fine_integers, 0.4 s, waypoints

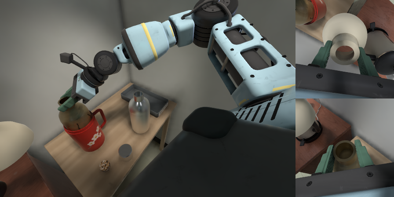R 570 -32 283, 32 78 -54, 93 -38 1, 41. L 499 121 369, -1 0 -100, -54 84 1, 52. Base. Camera 177 -56 567, 53 -49 -70, -68 -73 0
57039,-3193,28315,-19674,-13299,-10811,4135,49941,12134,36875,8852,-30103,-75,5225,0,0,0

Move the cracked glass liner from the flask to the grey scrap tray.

57412,-4712,44599,-19964,-12905,-11108,3641,49883,12140,36922,8853,-30110,-70,3920,-3,6,0
